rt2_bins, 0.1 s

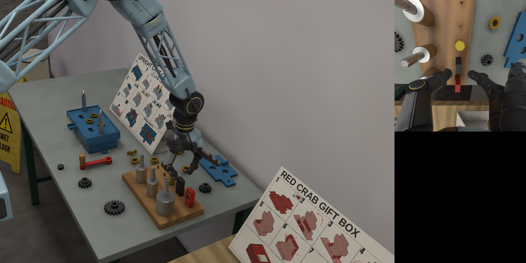R 733 54 121, 4 0 -100, 100 0 4, 36, tips 0 -31 176, 30 117 164, 0 28 178, -30 124 158. Base. Camera 86 -879 973, 51 69 -52, 83 -54 10

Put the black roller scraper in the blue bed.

0 128 128 127 128 129 127 195 128 129 128 128 129 127 128 127 128 128 128 128 128 128 128
